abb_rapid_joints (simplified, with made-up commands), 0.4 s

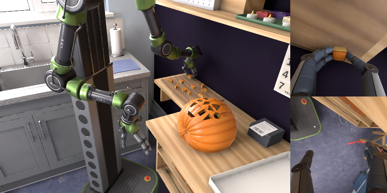R joints -7 -31 117 5 -107 16, 258 -203 67, 30 -6 -95, 94 -14 31, 126, tips 0 -75 146, 12 74 147, -12 74 147. L joints 64 17 61 -41 -73 -70, 248 719 32, 12 21 -97, -92 38 -3, 30, tips 0 25 146, 12 -21 147, -12 -22 147. Torso joints 815. Base. Camera 626 -830 778, -39 76 -52, 90 45 -1
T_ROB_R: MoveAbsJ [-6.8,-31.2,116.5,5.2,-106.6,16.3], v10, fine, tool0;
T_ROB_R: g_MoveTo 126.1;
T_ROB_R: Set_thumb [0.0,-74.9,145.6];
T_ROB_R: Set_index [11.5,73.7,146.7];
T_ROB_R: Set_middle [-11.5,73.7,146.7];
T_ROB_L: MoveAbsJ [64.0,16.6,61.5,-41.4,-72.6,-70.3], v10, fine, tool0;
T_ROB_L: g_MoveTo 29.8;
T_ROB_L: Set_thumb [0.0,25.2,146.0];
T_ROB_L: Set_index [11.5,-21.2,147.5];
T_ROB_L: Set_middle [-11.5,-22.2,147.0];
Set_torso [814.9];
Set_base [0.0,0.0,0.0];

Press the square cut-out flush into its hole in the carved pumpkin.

T_ROB_R: Set_index [11.5,73.6,146.8];
T_ROB_R: Set_middle [-11.5,73.6,146.8];
T_ROB_L: MoveAbsJ [64.0,15.1,68.1,-40.5,-76.4,-73.8], v80, fine, tool0;
T_ROB_L: g_MoveTo 13.2;
T_ROB_L: Set_thumb [0.0,14.4,142.3];
T_ROB_L: Set_index [11.5,-15.1,144.4];
T_ROB_L: Set_middle [-11.5,-16.7,144.8];
Set_base [0.1,0.1,0.0];
